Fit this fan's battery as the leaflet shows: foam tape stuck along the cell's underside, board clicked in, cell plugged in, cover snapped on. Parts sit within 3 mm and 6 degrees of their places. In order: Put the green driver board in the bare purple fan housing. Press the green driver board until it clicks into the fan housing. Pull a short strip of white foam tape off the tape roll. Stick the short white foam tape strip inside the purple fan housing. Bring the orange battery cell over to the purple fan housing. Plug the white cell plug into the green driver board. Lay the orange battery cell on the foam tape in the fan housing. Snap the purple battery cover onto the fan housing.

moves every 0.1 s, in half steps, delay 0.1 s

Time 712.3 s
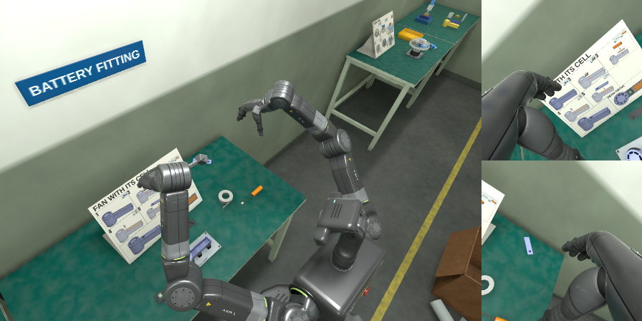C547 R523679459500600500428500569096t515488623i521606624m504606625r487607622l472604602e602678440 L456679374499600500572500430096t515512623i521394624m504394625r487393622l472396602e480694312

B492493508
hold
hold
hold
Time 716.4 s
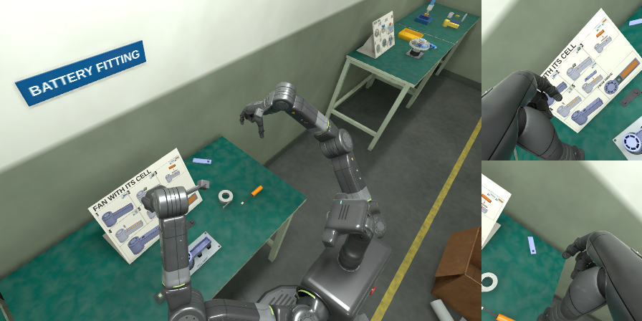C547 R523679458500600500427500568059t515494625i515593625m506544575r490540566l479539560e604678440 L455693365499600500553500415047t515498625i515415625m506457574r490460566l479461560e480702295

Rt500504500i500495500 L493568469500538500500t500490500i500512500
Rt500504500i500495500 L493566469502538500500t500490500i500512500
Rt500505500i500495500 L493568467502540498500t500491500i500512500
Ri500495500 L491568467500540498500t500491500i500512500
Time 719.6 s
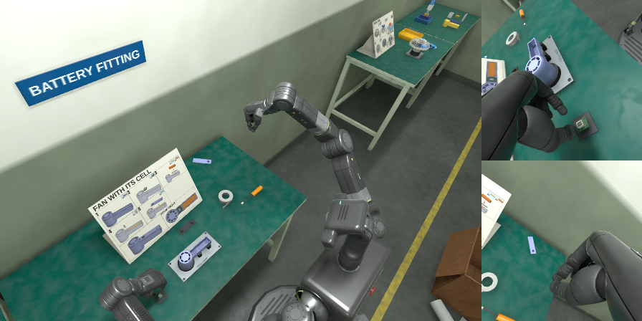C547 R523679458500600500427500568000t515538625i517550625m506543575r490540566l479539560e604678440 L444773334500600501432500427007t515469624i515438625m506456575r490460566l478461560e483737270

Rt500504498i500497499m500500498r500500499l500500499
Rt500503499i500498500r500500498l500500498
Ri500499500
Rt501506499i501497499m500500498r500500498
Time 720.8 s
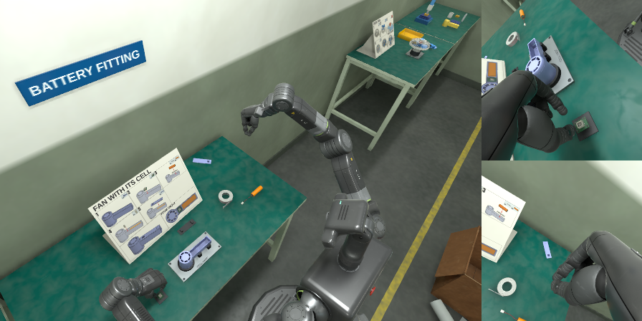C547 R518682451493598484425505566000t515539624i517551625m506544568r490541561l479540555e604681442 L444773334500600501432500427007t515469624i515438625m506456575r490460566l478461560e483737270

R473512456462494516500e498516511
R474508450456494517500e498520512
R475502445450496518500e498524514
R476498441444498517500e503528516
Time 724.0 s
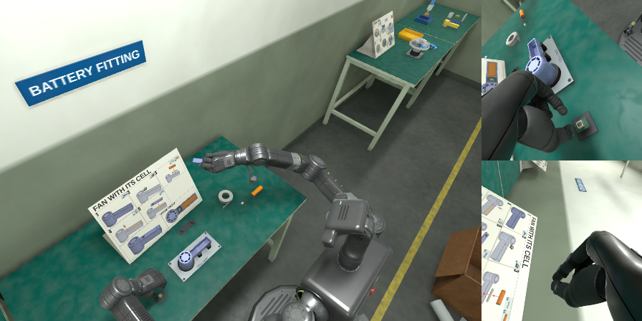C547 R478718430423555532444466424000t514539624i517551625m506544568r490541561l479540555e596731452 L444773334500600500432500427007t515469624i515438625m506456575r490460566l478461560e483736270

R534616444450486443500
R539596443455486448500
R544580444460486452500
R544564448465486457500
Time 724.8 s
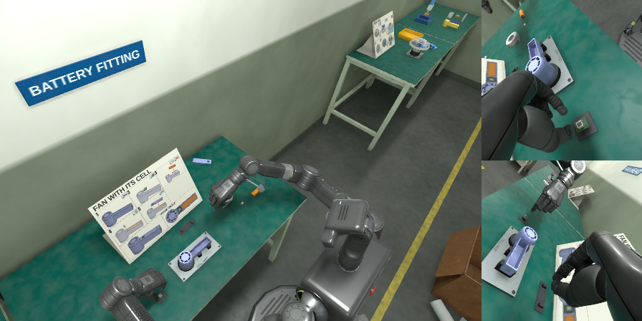C547 R494750408470593481436465432000t514539624i517551625m506544568r490541561l479540555e593742449 L444773334500600500432500427007t515469624i515438625m506456575r490460566l478461560e483736270

R521510482488494488500
R513504490493496493500
R508502497497498496500
hold
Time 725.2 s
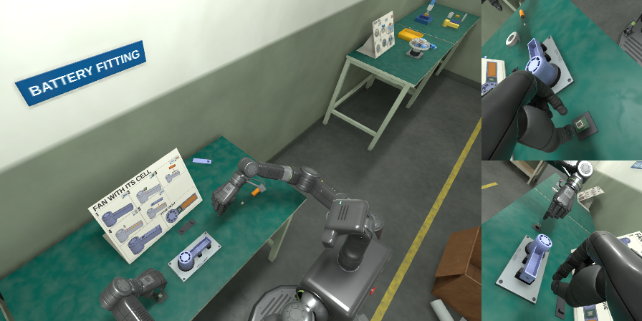C547 R497752405477594475436466432000t514539624i517551625m506544568r490541561l479540555e593743448 L444773334500600500432500427007t515469624i515438625m506456575r490460566l478461560e483736270

hold
hold
L504512501
L505526503
L503536504498500500500
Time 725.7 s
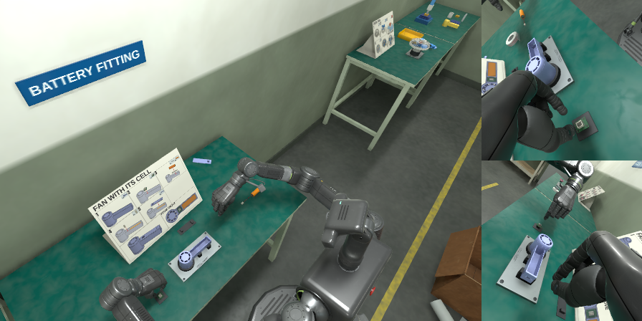C547 R497752405477594475436466431000t514539624i517551625m506544568r490541561l479540555e593743448 L445775334500600500432500427007t515469624i515438625m506456575r490460566l478461560e483737270

L503534504
L504528501
L504522499
L502516500
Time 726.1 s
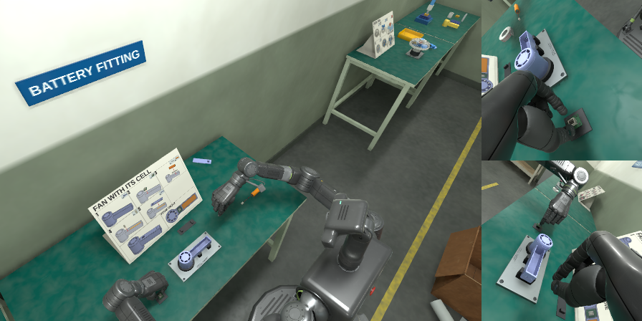C547 R497752405477594475436466431000t514539624i517551625m506544568r490541561l479540555e593743448 L445782334500600500432500427007t515469624i515438625m506456575r490460566l478461560e483739270

L502514500
hold
hold
hold
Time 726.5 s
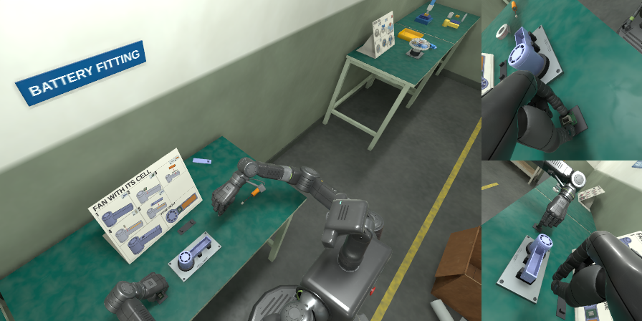C547 R497752405477594475436466431000t514539624i517551625m506544568r490541561l479540555e593743448 L445785334500600500432500427007t515469624i515438625m506456575r490460566l478461560e483740270

Lt500497500i500502500
Lt500494500i501505500
hold
Lt500499500
Lt500497499i500504499m500500499r500500499l501500499
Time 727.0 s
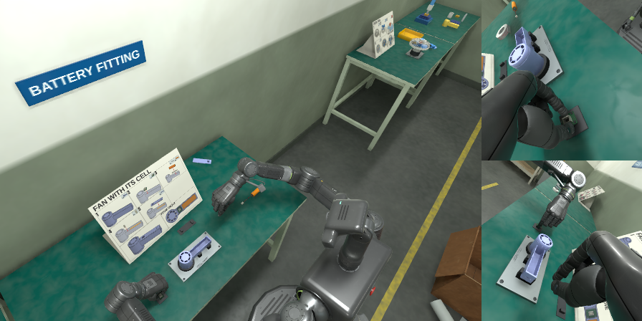C547 R497752405477594475436466432000t514539624i517551625m506544568r490541561l479540555e593743448 L445784334500600500432500427001t515465624i516442626m506456574r490460566l479461559e483740270

Lt500496499m500500498r500500498l501500498
Lm500500497
Lr500500498
Ll500500499
Lm500500499
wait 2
L502482502
L504464501
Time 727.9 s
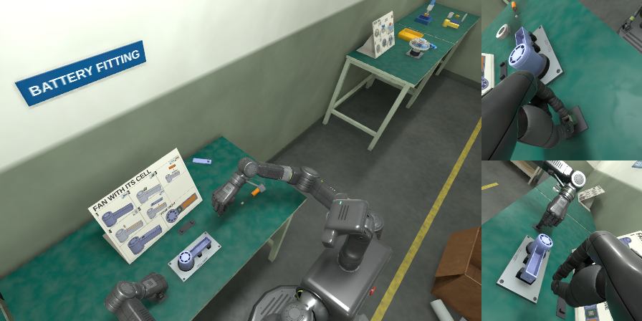C547 R497752405477594475436466431000t514539624i517551625m506544568r490541561l479540555e593743448 L445784334500600500432500427001t515465625i516442625m506456571r490460563l479461557e483740270

L509446509
L515438518
L526428536
L539428553
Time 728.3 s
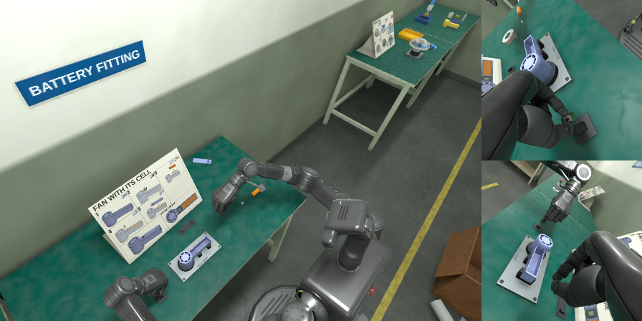C547 R497752405477594475436466431000t514539624i517551625m506544568r490541561l479540555e593743448 L446774337500600500432500427000t515464624i516442625m506456571r490460563l479461557e482737272

L552446569
L560468582e489496532
L565486589
L566492593
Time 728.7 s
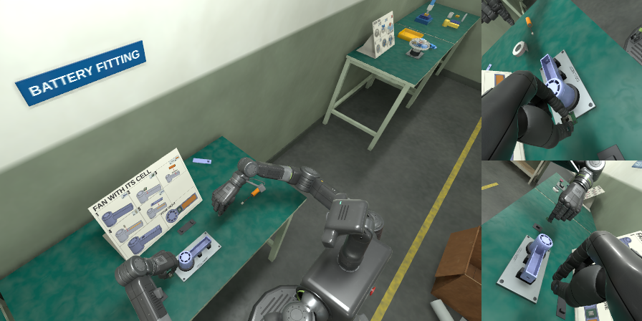C547 R497752405477594475436466432000t514539624i517551625m506544568r490541561l479540555e593743448 L457764352500600499432499427000t515464624i516442625m506456571r490460563l479461557e480736278

L568496594
L567500591
L559508578
L549520563e498510537
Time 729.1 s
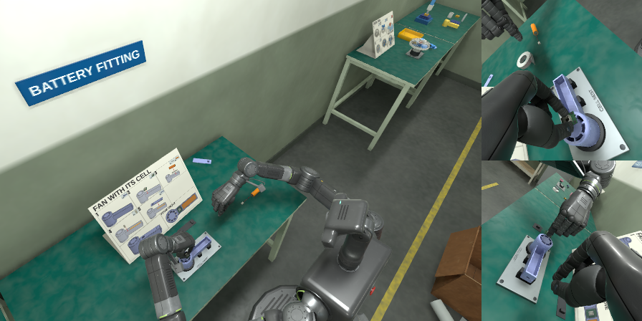C547 R497752405477594475436466431000t514539624i517551625m506544568r490541561l479540555e593743448 L470765371500600499432499427000t515464624i516442625m506456571r490460563l479461557e478739289

L538534545
L529538530
L517528516
hold
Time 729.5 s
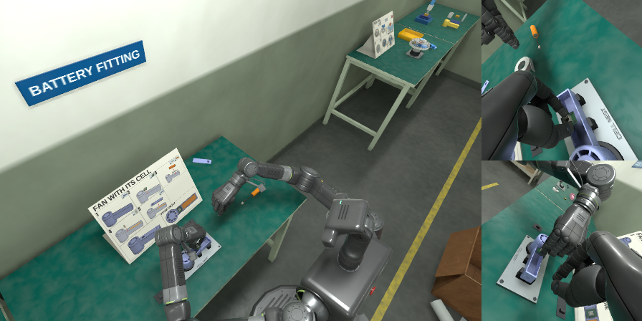C547 R497752405477594475436466431000t514539624i517551625m506544568r490541561l479540555e593743448 L477772379500600499432499427000t515464624i516442625m506456571r490460563l479461557e479742293

hold
hold
L502498498500498500500
L499502496498496500500
L497504496
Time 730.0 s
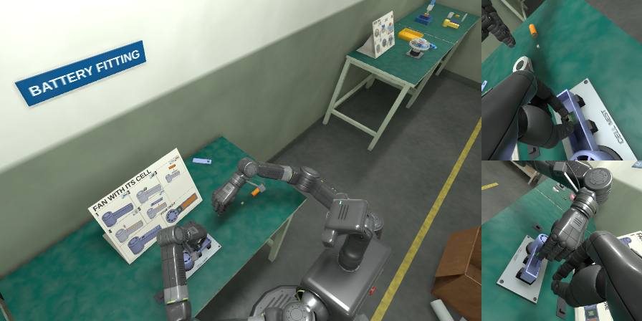C547 R497752405477594475436466431000t514539624i517551625m506544568r490541561l479540555e593743448 L477772379500600499432500426000t515464624i516442625m506456571r490460563l479461557e479742293

L498504498498498502500
L500504498498498502500
L502506498
L502508498
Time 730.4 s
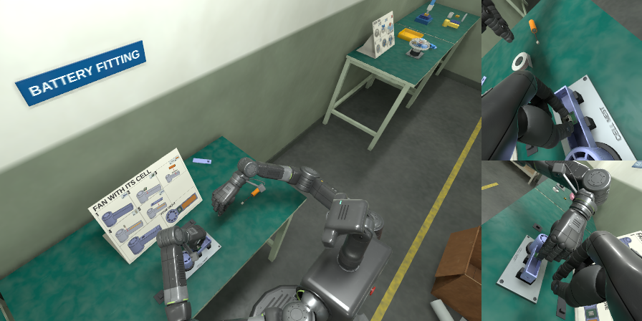C547 R497752405477594475436466431000t514539624i517551625m506544568r490541561l479540555e593743448 L476774379499600498434498425000t515464624i516442625m506456571r490460563l479461557e479742292

L502508500
L502508500
L502510500
L502510500
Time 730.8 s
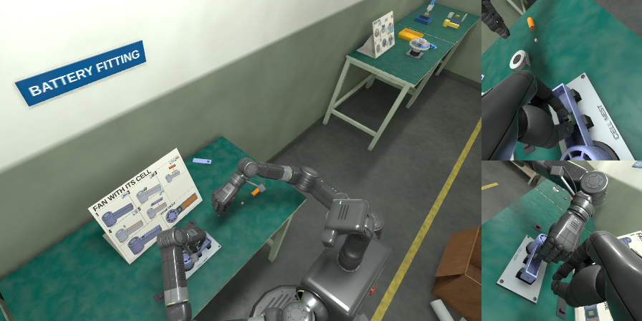C547 R497752405477594475436466431000t514539624i517551625m506544568r490541561l479540555e593743448 L476776379499600498434498425000t515464624i516442625m506456571r490460563l479461557e479743292

L502510500
L504508499
L504508499
L502508502
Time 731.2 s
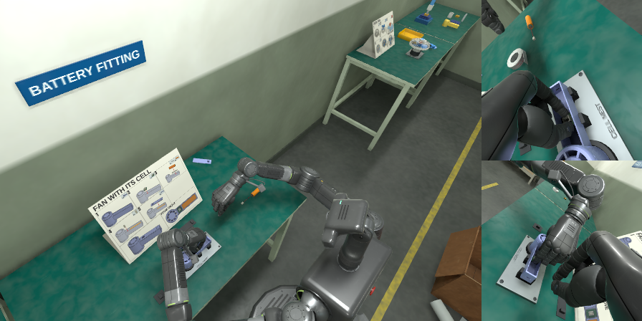C547 R497752405477594475436466431000t514539624i517551625m506544568r490541561l479540555e593743448 L476778378499600498434498425000t515464624i516442625m506456571r490460563l479461557e479744291

L502510502
L502508500
L502504500
L502498500
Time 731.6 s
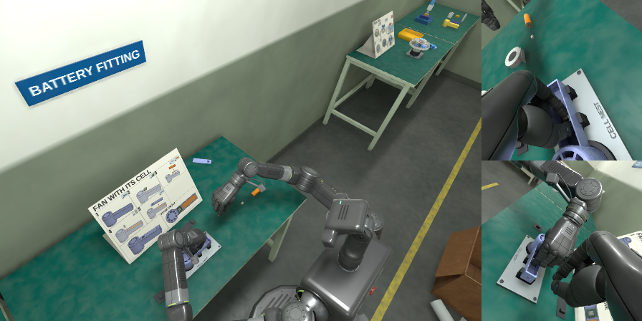C547 R497752405477594475436466431000t514539624i517551625m506544568r490541561l479540555e593743448 L476780379499600498434498425000t515464624i516442625m506456571r490460563l479461557e480745292

hold
hold
hold
hold
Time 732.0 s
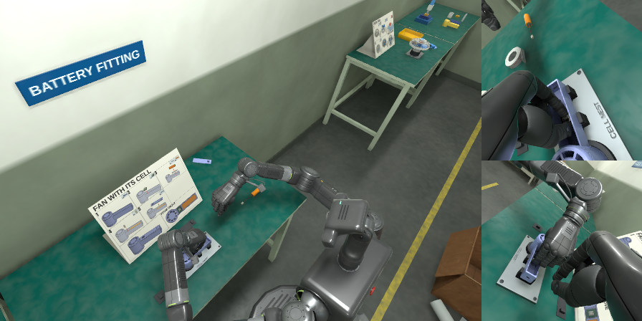C547 R497752405477594475436466431000t514539624i517551625m506544568r490541561l479540555e593743448 L476780379499600498434498425000t515464625i516442625m506456571r490460563l479461557e480745292

hold
Lt500498500i500501500
Lt500499500i500501500
Lt500501500i500499500
Lt500502500i500498500
Lt500502500i500497500
Ri501498499 L504498499t500503500i499496500
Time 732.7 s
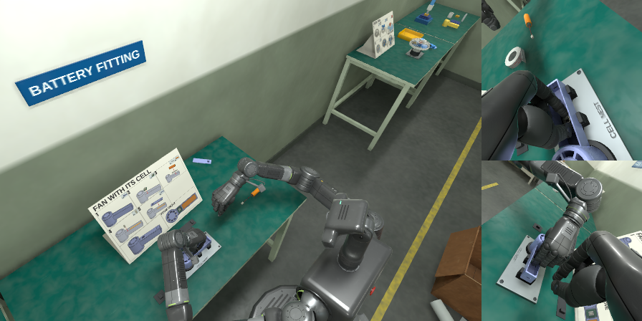C547 R497752405477594475436466431000t514539624i517551625m506544568r490541561l479540555e593743448 L476780379499600498434498425002t515466625i516442625m506456571r490460563l479461557e480745292

Li499495500
hold
Li499496500
Ri500497499
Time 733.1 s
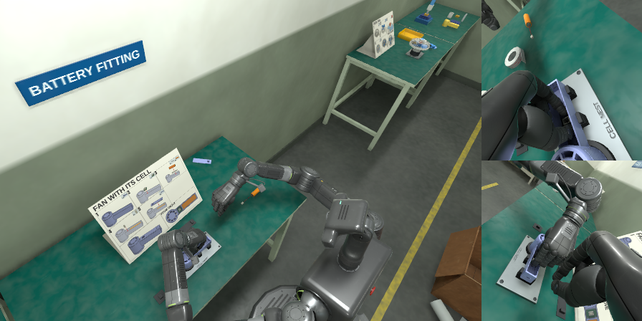C547 R497752405477594475436466431000t515539624i518551625m506544568r490541561l479540555e593743448 L476780379499600498434498425007t514469625i515438625m506456571r490460563l479461557e480745292

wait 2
L502490500
L502474500
L502454498i500501501m500500501r500500501l500500501
L501440492m500500502r500500502
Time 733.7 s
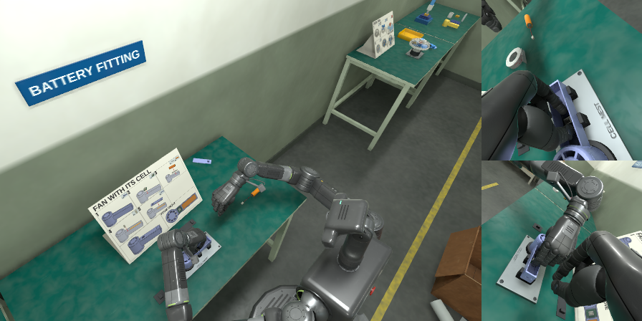C547 R497752405477594475436466432000t515539624i518551625m506544568r490541561l479540555e593743448 L476777379499600498434498425007t514469625i515436625m506456571r490460563l479461557e479744292

L499432482500498500500i500502500l500500502
L498430472500494500500m500500502
L498438460500488500500r500500501
L498446448500476500500
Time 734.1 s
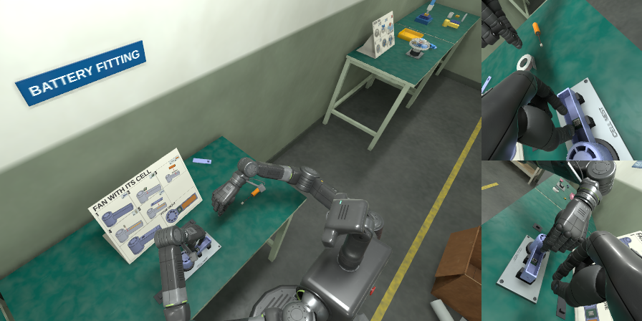C547 R497752405477594475436466431000t515539624i518551625m506544568r490541561l479540555e593743448 L475764374499600498436498423006t514469625i515438625m507456573r490460565l479461559e479739288

R494506489496500503500 L498458438500466500500
R476526461491500509500 L498468438502462500500
R458546438484500515500 L498474439502462500500
R448554427480500517500 L497474442502462500500
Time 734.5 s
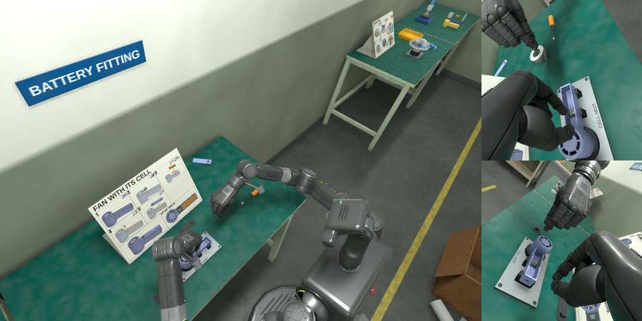C547 R494755400473592471437460433000t515539624i518551625m506544568r490541561l479540555e590749444 L474756362499600499455499411006t514469625i515438625m507456574r490460566l479461559e482735272

R451552433482500517500 L497474442500462498500
R458550442486500514500 L499474441500462498500
R466548455491502509500 L500478451500468500500
R474546466 L502486473
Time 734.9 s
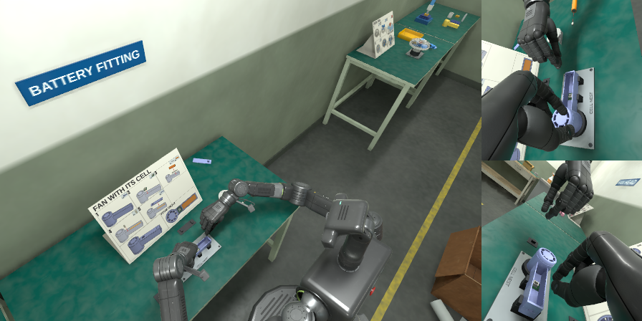C547 R483766386464585461442447438000t515539624i518551625m506544568r490541561l479540555e585760435 L473752350500600499481500402006t514469625i515438625m507456574r490460566l479461559e488730257

R482538477e488514478 L503494493500494500500
R492522489500500502500e492504489
L502498502500500500500
hold
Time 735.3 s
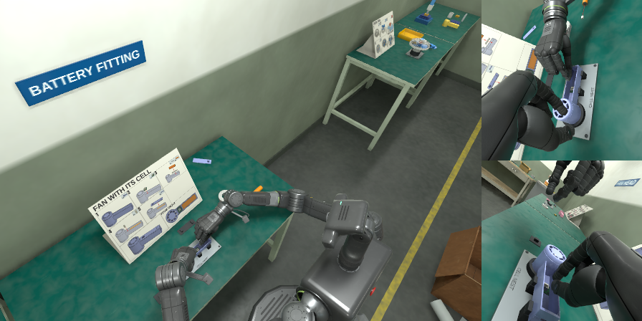C547 R479773382463584460443446439000t515539624i518551625m506544568r490541561l479540555e584762432 L473751348500600500486500401006t514469625i515438625m507456574r490460566l479461559e489729256

R504498501 L504498499
hold
hold
hold
R502496502 L502498500
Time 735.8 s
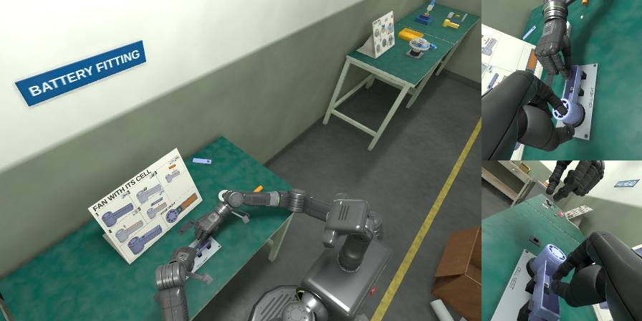C547 R480773383463584461443446439000t515539624i518551625m506544568r490541561l479540555e584762432 L473751348500600500486500401006t514469625i515438625m507456574r490460566l479461559e489729256

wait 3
R497510494
R492520489
R492526489500498500500
R494522491
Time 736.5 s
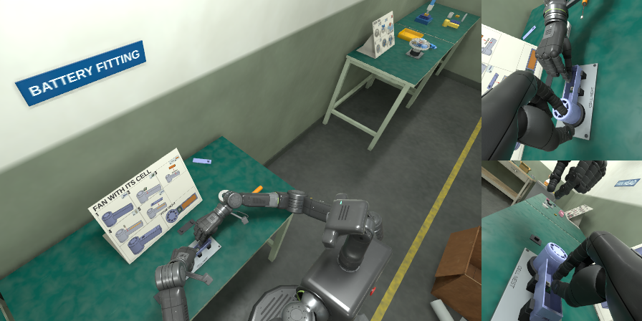C547 R478776381463584461443446439000t515539624i518551625m506544568r490541561l479540555e583763430 L473751348500600500486500401006t514469625i515438625m507456574r490460566l479461559e489729256

R497514492
R494508491
R492502489i500496499
R490500485
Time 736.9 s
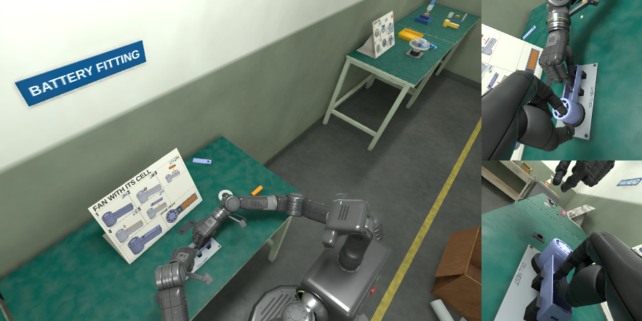C547 R477779380463584460443446438000t515539624i517551625m506544568r490541561l479540555e581764427 L473751348500600500486500401006t514469625i515438625m507456574r490460566l479461559e489729256

R490498485
R490498485
R490496485t501506498i502492496e485490492
R490496487i501494498e487486496
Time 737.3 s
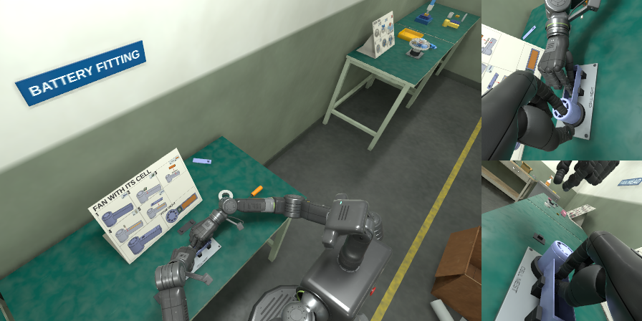C547 R474779376463584460443446438000t514540624i517550625m506544568r490541561l479540555e579763425 L473751348500600500486500401006t514469625i515438625m507456574r490460566l479461559e489729256

hold
Rt501507498
Rt502509498i501491497
Rt502510497i501490496m500500499r499500499l500500499
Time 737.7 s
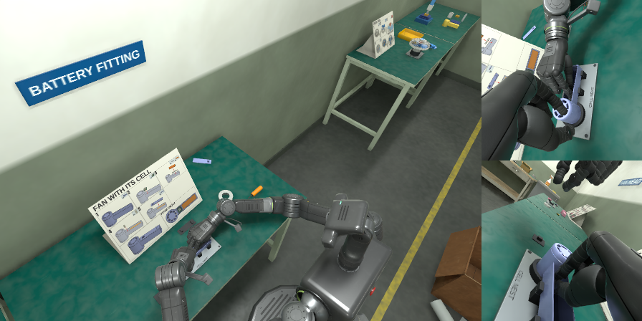C547 R473779375463584460443446438000t514540624i517550625m506544568r490541561l478540555e578762425 L473751348500600500486500401006t514469625i515438625m507456574r490460566l479461559e489729256

R502498500t502511497i501489496r499500498
Rt503512496i502488495m500501498r500501498l500500498
R504502499t503513495i502487495r500501498l500501498e498496502
R504504499t503514495i503486494m500501498r500501498e499492504
R504504499t503510497i503487495e499492504
R504506499t503507498i502490496m500499500r500500501l501500501e498496502
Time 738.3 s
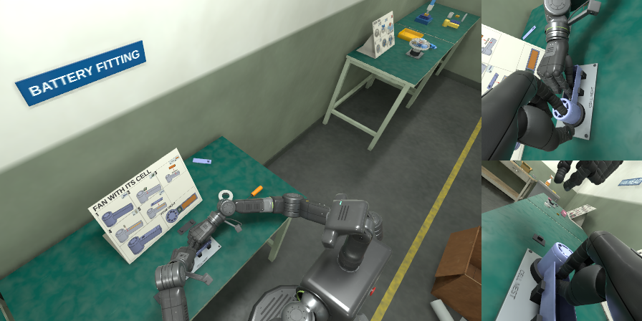C547 R473780375463584460443445438000t513541624i517550625m506545566r490542558l478541553e578761426 L473751348500600500486500401006t514469625i515438625m507456574r490460566l479461559e489729256

R504508499m500499502
R504510499r500499502l501499502
R504512499t502507498m500500502
R504516499500500498500r500499501
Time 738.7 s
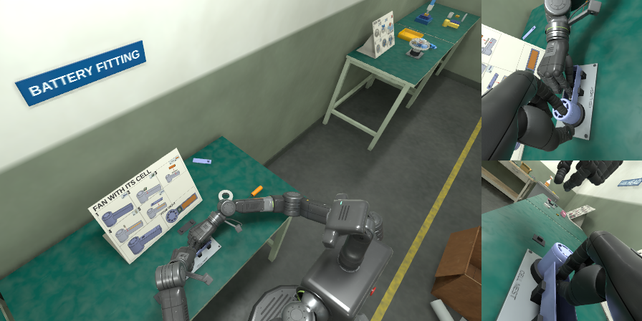C547 R473780375462584460443445439000t513540624i518548625m506544567r490542560l479541554e578761426 L473751348500600500486500401006t514469625i515438625m507456574r490460566l479461559e489729256

R502518500r500500501
R500498500500500500500
hold
hold
